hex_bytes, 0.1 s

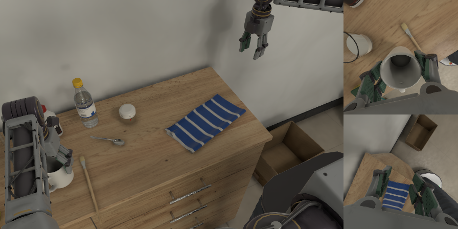R 303 649 910, 0 100 0, 67 0 -74, 55. L -355 730 448, 0 100 0, 100 0 7, 76. Camera 1707, -1 75 66, 100 1 0

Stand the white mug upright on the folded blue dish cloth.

8008008008008008008247FD8027FA800800800775
